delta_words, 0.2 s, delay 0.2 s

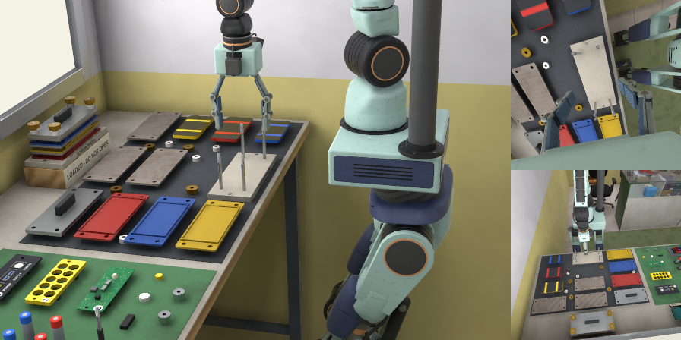R -60 638 1677, 0 100 0, 97 0 -26, 97. Base. Camera 776, -2 41 91, 100 5 0

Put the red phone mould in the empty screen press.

R right 1 down 7 near 1 tipaway 0 B500500500
